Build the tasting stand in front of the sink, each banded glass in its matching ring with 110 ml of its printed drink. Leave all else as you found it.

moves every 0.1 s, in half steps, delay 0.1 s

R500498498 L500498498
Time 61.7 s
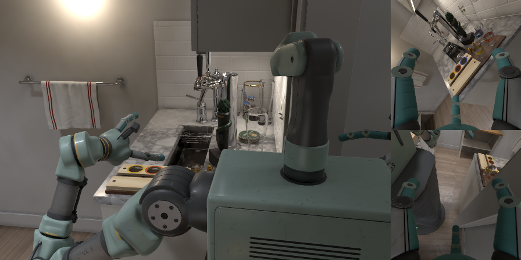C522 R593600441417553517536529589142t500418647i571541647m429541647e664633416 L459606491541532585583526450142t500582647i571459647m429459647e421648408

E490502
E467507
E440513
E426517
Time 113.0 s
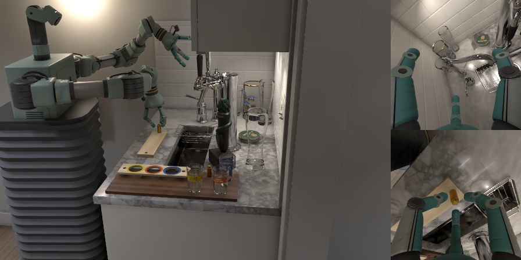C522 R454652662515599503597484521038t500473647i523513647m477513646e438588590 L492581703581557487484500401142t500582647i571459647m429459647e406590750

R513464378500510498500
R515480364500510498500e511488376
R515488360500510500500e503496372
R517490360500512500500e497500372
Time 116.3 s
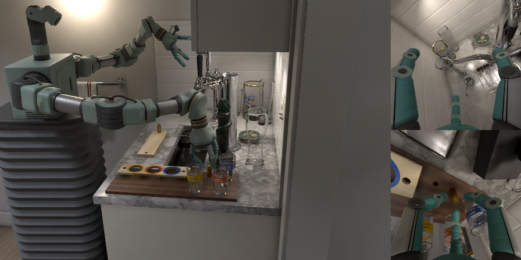C522 R510655555521598497597479486038t500473647i523513647m477513646e432595530 L492581703581557487484500401142t500582647i571459647m429459647e405590750

hold
hold
hold
R496498498t500506500i496497500m504498501
hold
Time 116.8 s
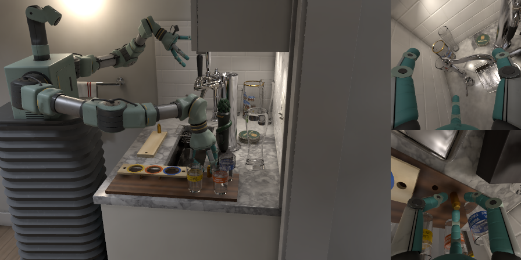C522 R510658555521598497597479486038t500473647i523513647m477513646e432597531 L492581703581557487484500401142t500582647i571459647m429459647e405590750

Rt500506500i495497500m504498500
Rt500506500i495498500m505497500
Rt500506500i495498500m505497500
Rt500506500i495497500m505497500
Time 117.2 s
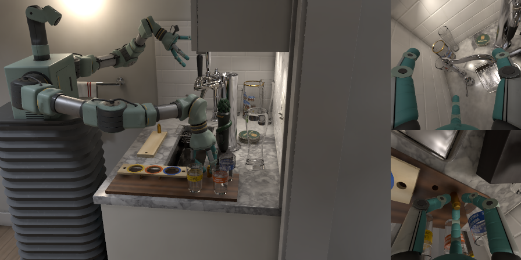C522 R510658555521598497597479486025t500481647i518510647m481511647e432597531 L492581703581557487484500401142t500582647i571459647m429459647e405590750

Rt500506500i495497500m505497500
Ri495497500m505497500
Rt500503498i497498498m503498498
Rt500507496i492495495m508495495
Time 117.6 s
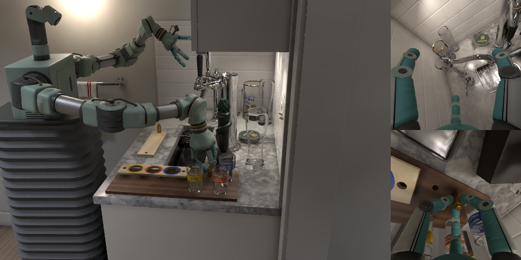C522 R510658555521598497597479486015t500486648i514508648m485508648e432597530 L492581703581557487484500401142t500582647i571459647m429459647e405590750

Rt500510494i488493492m512493492
Rt500511495i487493493m513493493
R496488500
R496472500
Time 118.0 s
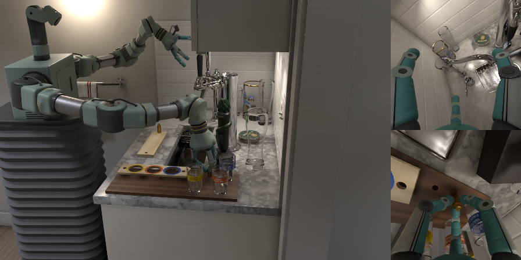C522 R510658555521598497597479486013t500487647i513508646m486508647e432597531 L492581703581557487484500401142t500582647i571459647m429459647e405590750

R498454500
R498438498
R498440498
R496458498
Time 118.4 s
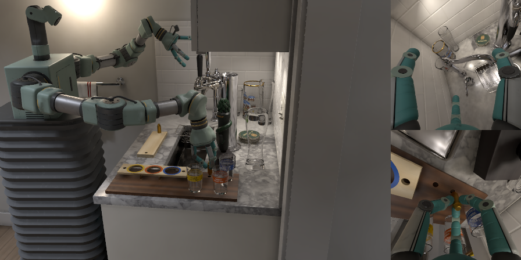C522 R510653555521598497597479486013t500487647i513508646m486508647e432595530 L492581703581557487484500401142t500582647i571459647m429459647e405590750

R496476500
hold
hold
hold
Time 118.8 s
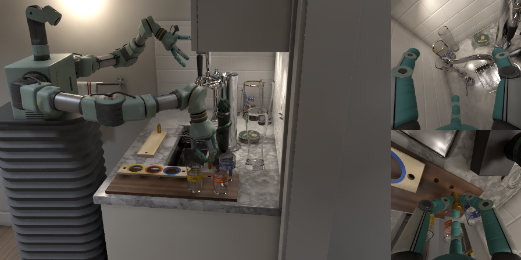C522 R510648555521598497597479486013t500487647i513508646m486508647e432592530 L492581703581557487484500401142t500582647i571459647m429459647e405590750

R470492513502498500500
R441486529502496500500
R409482546500494500500
R389478556500492500500
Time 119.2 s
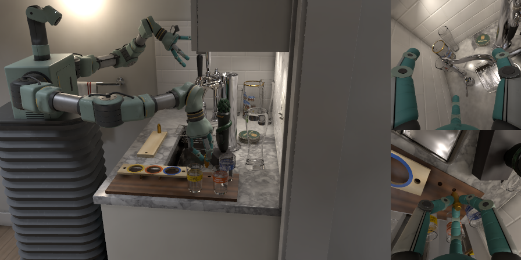C522 R506647558521598498597479487013t500487647i513508646m486508647e431592527 L492581703581557487484500401142t500582647i571459647m429459647e405590750

R377478565500492500500
R373478571500492500500
R372480575500492502500
R374482579500492502500
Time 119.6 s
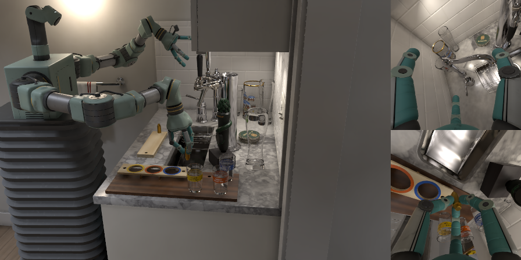C522 R487644568522598498597478491013t500487647i513508646m486508647e426589518 L492581703581557487484500401142t500582647i571459647m429459647e405590750

R376486583500492502500
R380490586500492502500
R384496592500490502500
R390500596500490502500
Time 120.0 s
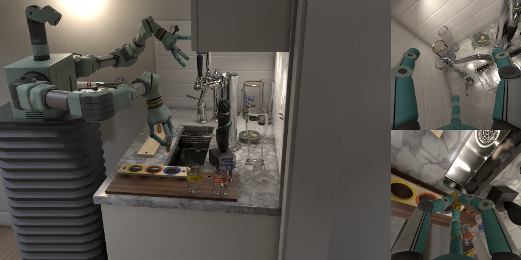C522 R468642581522598499598478496013t500487647i513508646m486508647e425584518 L492581703581557487484500401142t500582647i571459647m429459647e406590750

R396506602500490502500
R404514604500492500500
R416528596500494500500
R432540581500494500500e536520575
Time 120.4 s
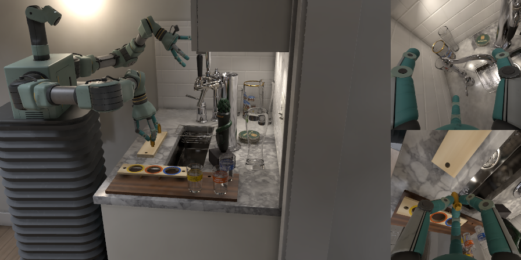C522 R454643595521598499598479500013t500487647i513508646m486508647e430580527 L492581703581557487484500401142t500582647i571459647m429459647e406590750

R453550553e525540553
R473550529e515548530
R488536508
hold
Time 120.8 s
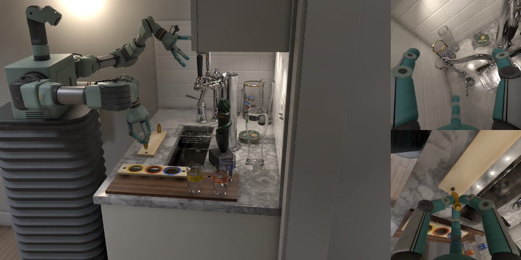C522 R445652607521598499598479503013t500487647i513508646m486508647e435583537 L492581703581557487484500401142t500582647i571459647m429459647e406590750

hold
hold
R496498500
hold
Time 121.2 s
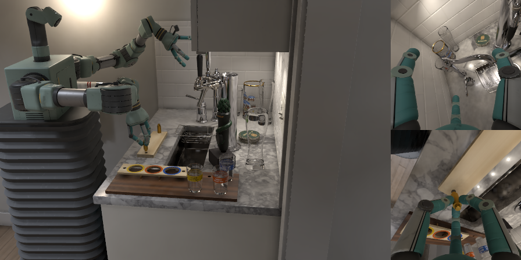C522 R445653607521598500598479503013t500487647i513508646m486508647e435586537 L492581703581557487484500401142t500582647i571459647m429459647e406590750

R498500498
R498504498
R498508498
R498508498
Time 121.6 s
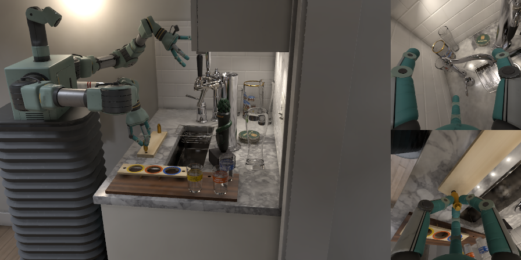C522 R445654607521598500598479503013t500487647i513508646m486508647e435586538 L492581703581557487484500401142t500582647i571459647m429459647e406590750

R498506498
R498506498
R498506498
R498508498
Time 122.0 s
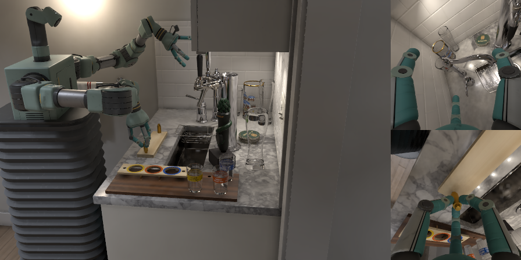C522 R445656607521598500598479503013t500487647i513508646m486508647e435587538 L492581703581557487484500401142t500582647i571459647m429459647e406590750

R498510498
R498510498
hold
R498502498
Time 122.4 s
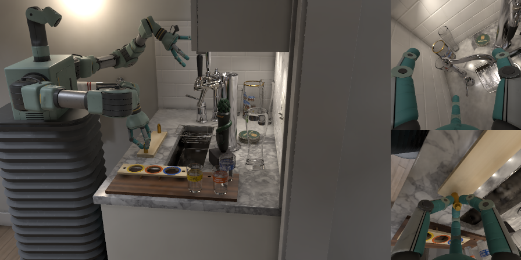C522 R445657607521598500598479503013t500487647i513508646m486508647e435589538 L492581703581557487484500401142t500582647i571459647m429459647e406590750

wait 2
Rt500505498i494496497m506496497
Rt500499500i500499500m500499500
Rt500498500i501501500m499501500
Rt500497500i502501500m498501500
Rt500497500i503502500m497502500
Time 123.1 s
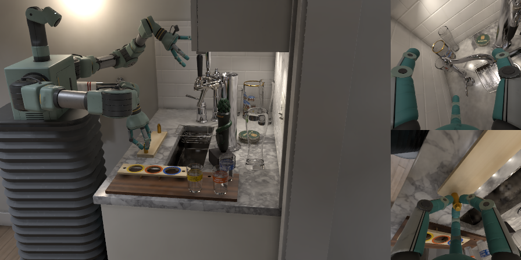C522 R445658607521598500598479503017t500485647i514509647m485509647e435589538 L492581703581557487484500401142t500582647i571459647m429459647e406590750

Rt500491500i507504500m494504500
Rt500484500i513508500m487508500
Rt500478500i519511500m482511500
Rt500476500i522513500m478513500
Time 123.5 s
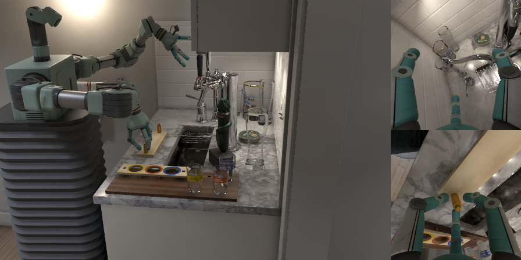C522 R445658607521598500598479503040t500472647i524514647m476514647e435589538 L492581703581557487484500401142t500582647i571459647m429459647e406590750

Rt500475500i524513500m477513500
Rt500477499i521512499m479512499
Ri513507499m487507499
hold
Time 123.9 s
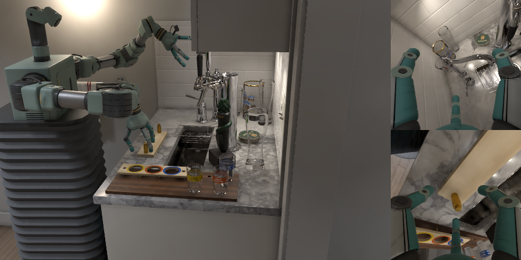C522 R445658607521598500598479503101t500441647i551529647m449529647e435589538 L492581703581557487484500401142t500582647i571459647m429459647e406590750

Rt500498500i502501500
hold
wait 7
R498480498500498500500
R498450496
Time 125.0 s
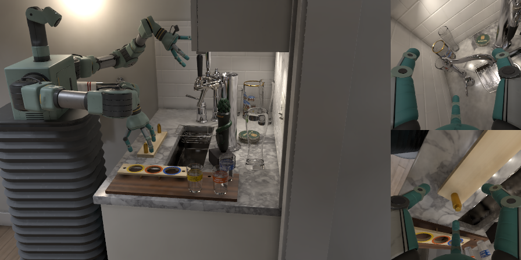C522 R445658607521598500598479503109t500437647i554531647m446531646e435589538 L492581703581557487484500401142t500582647i571459647m429459647e406590750

R498432486498488502500
R497434470498474504500
R499454456496460506500e477492446
R501474448496452506500e475516441
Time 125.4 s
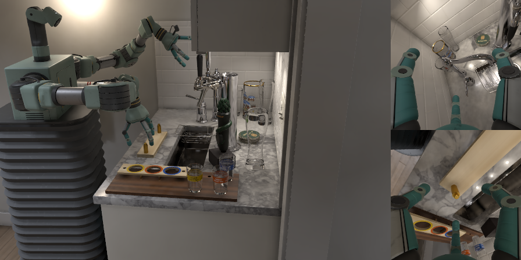C522 R445649605520598501597480511109t500437647i554531647m446531646e434583536 L492581703581557487484500401142t500582647i571459647m429459647e406590750

R501490444494450506500
R501496444494450506500
R501498446494450506500
R501500446494448506500
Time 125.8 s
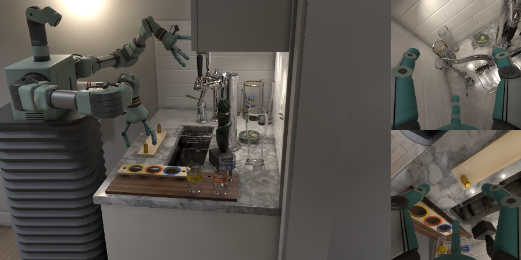C522 R445647596516599503591484538109t500437647i554531647m446531646e430585526 L492581702581557487484500401142t500582647i571459647m429459647e406590750

R501498446494448506500
R501500444494448506500
R501500444494450506500
R501500444494450506500e471526459
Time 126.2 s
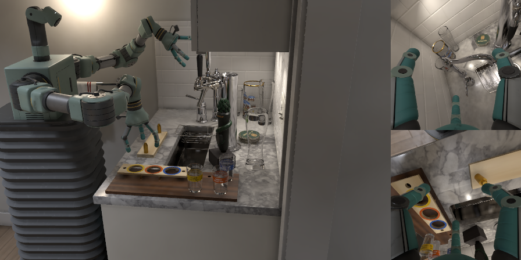C522 R446647589512599504579488560109t500437647i554531647m446531646e425588518 L492581703581557487484500401142t500582647i571459647m429459647e406590750

R501500446494450506500
R501500446494448506500
R501500446494448506500
R501500446494448506500
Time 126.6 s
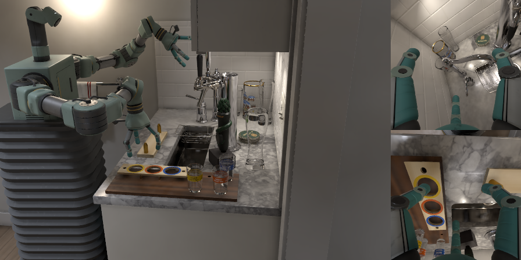C522 R446647580508600503560493579109t500437647i554531647m446531646e420591511 L492581703581557487484500401142t500582647i571459647m429459647e406590750

R501500448494450506500
R501500448494450506500
R501500452494454506500
R501498456496458506500
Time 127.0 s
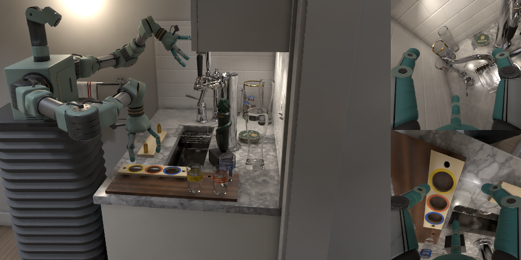C522 R446648571503600502532498595109t500437647i554531647m446531646e416593506 L492581703581557487484500401142t500582647i571459647m429459647e406590750

R499498466496468504500
hold
R498498490
hold
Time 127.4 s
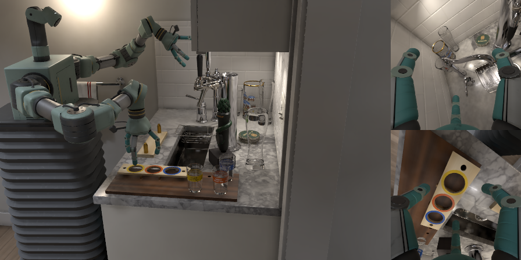C522 R447648566500600500516500599109t500437647i554531647m446531646e414594504 L492581702581557487484500401142t500582647i571459647m429459647e406590750

hold
hold
R496522502500498500500
R496544504
R496562504e500558508
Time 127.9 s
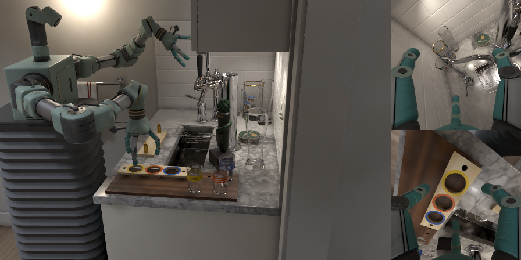C522 R447649566500600500515500599109t500437647i554531647m446531646e414594503 L492581703581557487484500401142t500582647i571459647m429459647e406590750

R498562502e498554506
R498552500e496548504
R498538500
R496522500
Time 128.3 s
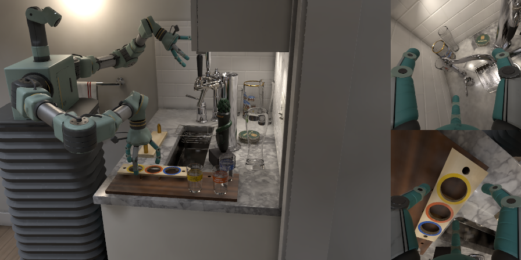C522 R447659566500600500515500599109t500437647i554531647m446531646e413602504 L492581702581557487484500401142t500582647i571459647m429459647e406590750

hold
hold
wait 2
Rt500507500i495497500m505497500
hold
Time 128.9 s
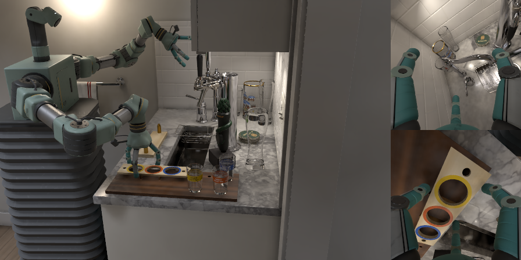C522 R446661566500600500515500599109t500437647i554531647m446531646e413605504 L492581703581557487484500401142t500582647i571459647m429459647e406590750

Rt500505500m505497500
Rt500497500i495497500m505497500
Rm501500500
Ri495497500
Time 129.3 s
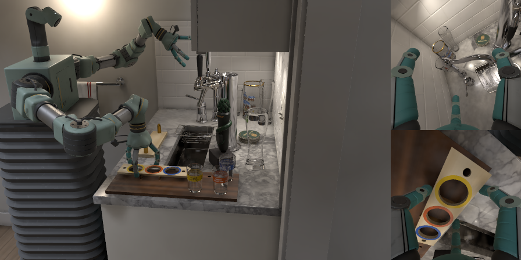C522 R446661566500600500515500599098t500441647i548528646m452528646e413605504 L492581702581557487484500401142t500582647i571459647m429459647e406590750

Ri495497500
Rm499500500
Ri496497500
Ri496497500
Ri496497500
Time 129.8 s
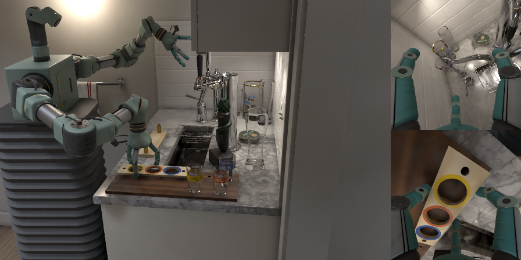C522 R446661566500600500515500599095t500439647i543525646m451528646e413605504 L492581702581557487484500401142t500582647i571459647m429459647e406590750

Rt500508500i496498500m506497500
Rt500513500i492495499m512493500
Rt500516500i487492498m516491499
R498490498i488490497m511491499
R498474498t500518499i488487497m508491499
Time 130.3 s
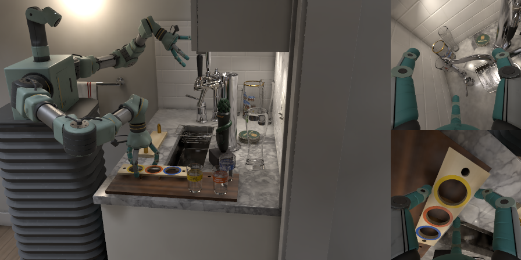C522 R446661566500600500515500599085t500442647i537525646m460526647e413605504 L492581702581557487484500401142t500582647i571459647m429459647e406590750

R498456498t500517499i492487498m505491499
R498438500i493486498
R498440500
R498458500i494485498m503490499
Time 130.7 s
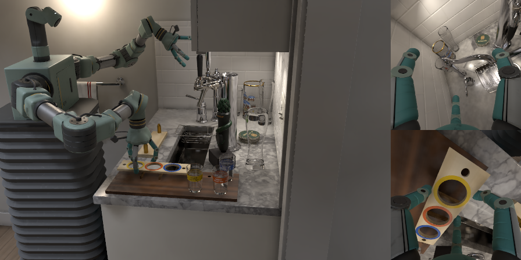C522 R446656566500600500515500599081t500442647i534524646m462525646e413601504 L492581702581557487484500401142t500582647i571459647m429459647e406590750

hold
Ri495484498
hold
Ri496484498m502491499
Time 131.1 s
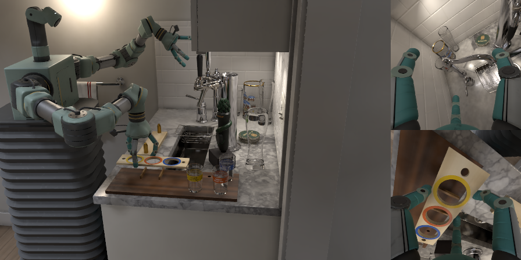C522 R446651566500600500515500599081t500441647i535523646m462525647e414597504 L492581703581557487484500401142t500582647i571459647m429459647e406590750

R498494502
R494480510500510500500
R492464522500520500500i495486497m500491499
R491454538500534500500
R493452552500542500500
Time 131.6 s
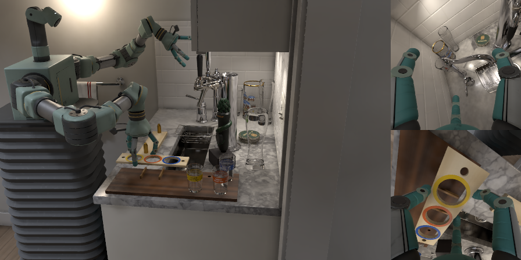C522 R446650567500600500519500598081t500441646i535523646m462524646e415595505 L492581702581557487484500401142t500582647i571459647m429459647e406590750

R497462568500546500500i495486498m500490499
R502474578500548500500
R506488586500548500500
R510496590500550498500e554482581
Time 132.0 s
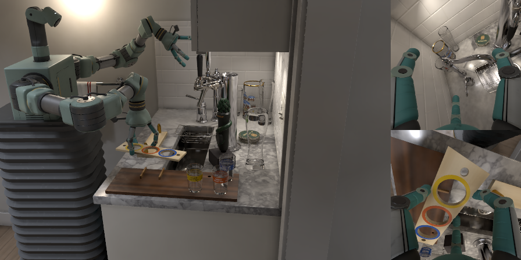C522 R446643577500600500541500591081t500441646i535523646m461524646e421588511 L492581703581557487484500401142t500582647i571459647m429459647e406590750

R512498592500550498500e552488583
R512500592500550498500
R512498592500550498500
R510500592500548500500
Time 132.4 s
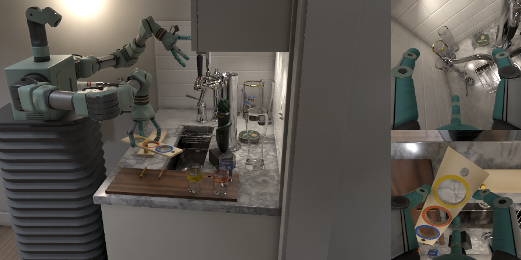C522 R448643592500600499565501576081t500441646i535523646m461524646e429584524 L492581703581557487484500401142t500582647i571459647m429459647e406590750

R512500592502548498500
R512500592502548498500
R512500592502550498500
R512500592500550500500
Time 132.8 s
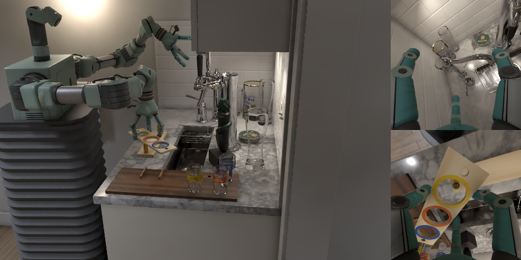C522 R450644607500600499583500556081t500441646i535523646m461524646e435581538 L492581703581557487484500401142t500582647i571459647m429459647e406590750

R512500592500550500500e520490594
R510500592500550500500e516490596
R510500590500550498500e512494596
R510498590500548498500
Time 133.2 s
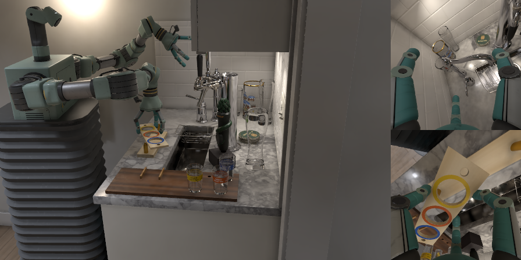C522 R452644622500600499595501531081t500441646i535523646m461524646e438578553 L492581703581557487484500401142t500582647i571459647m429459647e406590750

R512500590500548498500
R512500590500548498500
R510506584502546498500
R510514574500540498500
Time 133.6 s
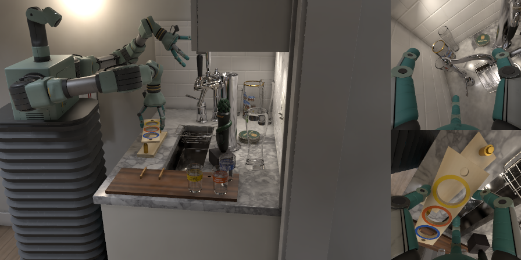C522 R454645635500600499600500508081t500441646i535523646m461524646e439576569 L492581703581557487484500401142t500582647i571459647m429459647e406590750

R505528552502528500500
R503536532500518500500
R500530512
hold
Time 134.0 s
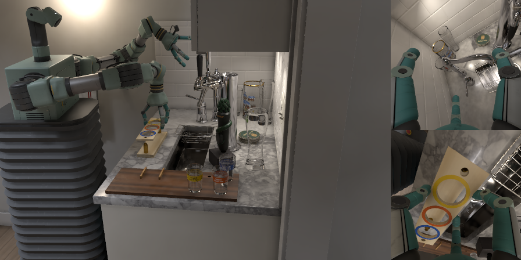C522 R456649647500600498599500486081t500441646i535523646m461524646e439577580 L492581703581557487484500401142t500582647i571459647m429459647e406590749

hold
hold
Rt501518499i494487498m499491499
hold
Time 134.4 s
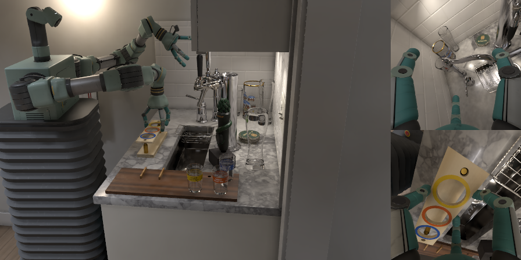C522 R456651647500600499599500484081t500441646i535523646m461524646e439578581 L492581703581557487484500401142t500582647i571459647m429459647e406590749

hold
hold
R498496496
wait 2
R498498496
R498502496500498500500
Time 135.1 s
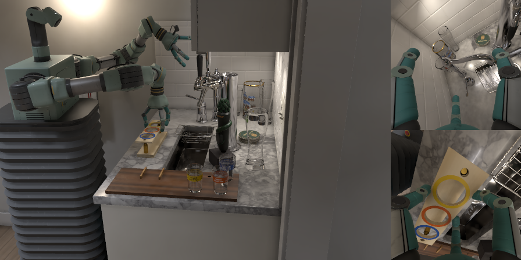C522 R456651647500600499599500484081t500441646i534523646m460523646e439578581 L492581703581557487484500401142t500582647i571459647m429459647e406590749

R500506496
R498510498
R498510498
R496510498
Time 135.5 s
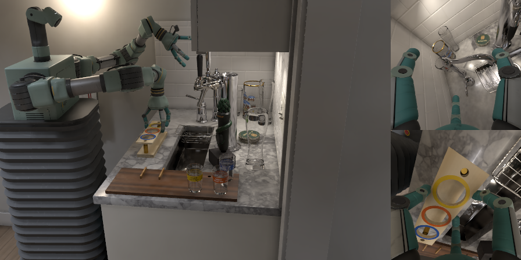C522 R457652647500600499599500485081t500441646i534523646m460523646e439579581 L492581703581557487484500401142t500582647i571459647m429459647e406590749

R498510498
R498510498
R498508498
hold
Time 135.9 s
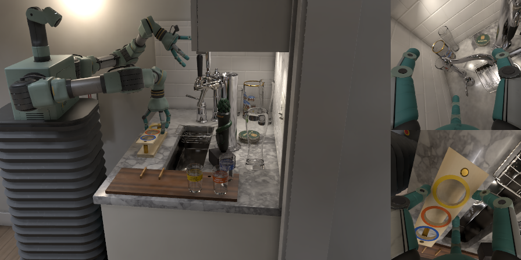C522 R457654647500600498599500485081t500441646i534523646m460523646e439581581 L492581703581557487484500401142t500582647i571459647m429459647e406590749

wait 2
Rt501509500i497494499m500496500
Rt500499500i499500500m500499500
Rt500499500i501501500m499501500
Rt500498500i503501500m497501500
Rt500497500i505501500m496502500
